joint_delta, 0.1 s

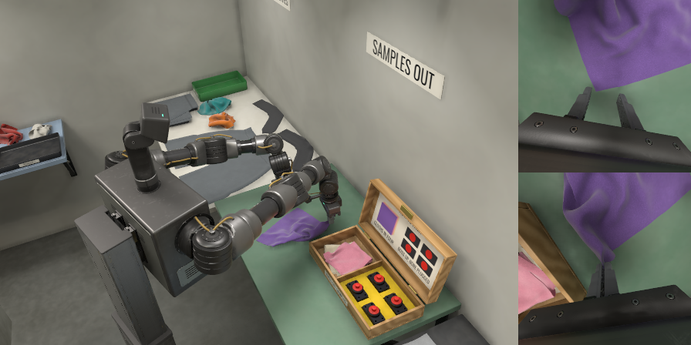R joints 81 -10 -131 21 -60 30 -19, 686 -118 51, 7 1 -100, 45 89 4, 2. L joints 71 3 -69 45 -78 -26 2, 648 65 69, 13 -12 -98, -84 52 -18, 46. Torso joints 825. Base. Camera -330 -1037 1376, 47 63 -61, 75 -65 -9

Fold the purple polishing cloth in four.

R500501503501499497499498 L527428452328524547374500 B500500500
